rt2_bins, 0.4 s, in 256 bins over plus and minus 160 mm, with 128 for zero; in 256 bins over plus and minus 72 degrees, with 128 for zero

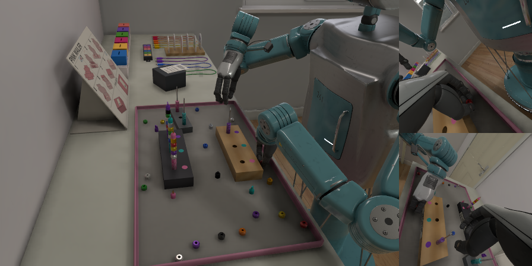R 446 -92 161, 0 1 -100, 70 71 1, 27, tips 15 26 124, 24 68 125, 6 68 125. L 368 65 26, 0 0 -100, 18 98 0, 8, tips 15 -35 123, 24 -56 125, 6 -58 124. Base. Camera 686 693 547, -17 -83 -54, -98 18 3

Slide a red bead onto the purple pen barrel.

0 171 73 136 128 128 118 184 128 128 128 128 128 128 128 128 128 132 121 175 128 128 143 255 128 128 128 128 128 128 128 128 128 128 128 128
